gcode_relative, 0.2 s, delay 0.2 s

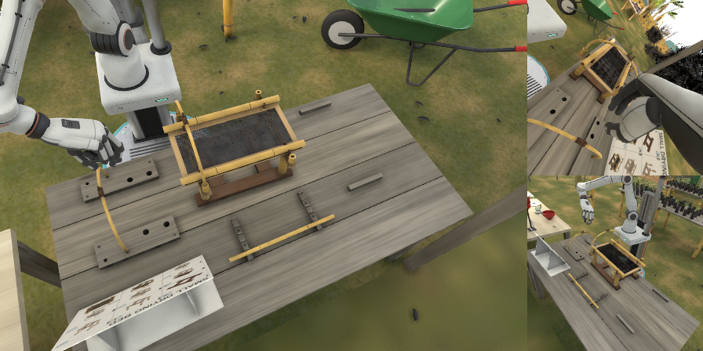R 536 -93 324, 21 3 -98, -11 99 1, 28, tips 21 42 177, 34 91 178, 9 91 178, -14 57 94, -31 55 85. Base. Camera 1160 146 1189, -45 20 -87, 31 95 6

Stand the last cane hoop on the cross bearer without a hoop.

G91 G1 X4.4 Y-17.0 Z-28.2
